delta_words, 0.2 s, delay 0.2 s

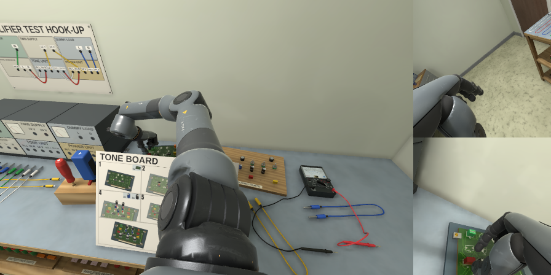R -279 553 677, 2 100 1, 45 -2 89, 5, tips 16 32 123, 25 62 125, 6 44 75, -13 40 67. L -531 226 -267, 0 100 0, 99 0 -12, 96, tips 17 13 122, 29 -106 123, 6 -107 125, -18 -107 121. Base. Head -83 35. Camera 609, 0 58 81, 100 0 0

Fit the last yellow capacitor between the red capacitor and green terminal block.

R up 1 away 1 close 1t500500500i500500500m500500500r500500500 L right 0 B500500500 E501500
